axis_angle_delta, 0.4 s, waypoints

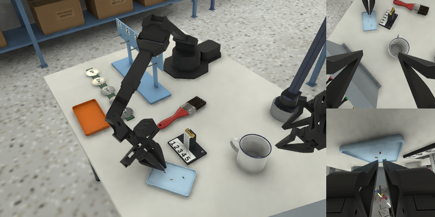R 496 -80 832, -28 76 -58, -94 -34 1, 8. L 313 142 1025, 25 -48 -84, -93 -37 -7, 66. Camera 753 295 1472, -43 -60 -67, -79 61 -4

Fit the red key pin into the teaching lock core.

right position: -0.2 -0.1 -1.3; rotation: -0.40 0.91 -0.11 1.4
left position: 0.0 0.0 0.0; rotation: 0.88 0.48 -0.01 0.1
